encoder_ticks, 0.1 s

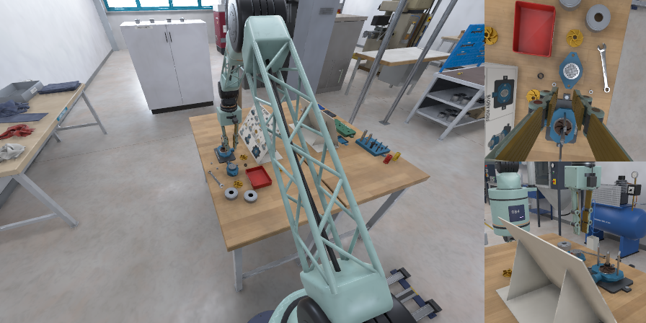R joints 4 53 81 0 48 -4, 936 -60 179, -2 0 -100, 0 100 0, 32. Torso joints 281. Camera 59 182 858, 70 -25 -66, -34 -94 0
2091,2646,2969,2047,2591,2008,32,281

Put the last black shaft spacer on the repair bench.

2085,2689,2869,2048,2633,2012,32,281
